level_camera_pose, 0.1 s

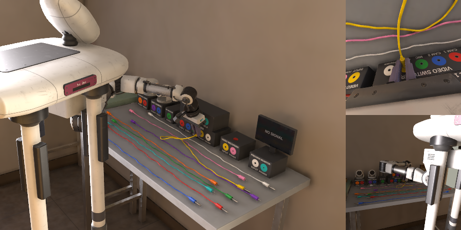R 165 832 1728, 26 93 24, -64 -1 77, 12. Base. Camera 1729, 2 40 92, 100 -6 0
R541708682526593524436499577012 B500500500

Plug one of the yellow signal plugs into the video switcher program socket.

R543708684528593525436499577000
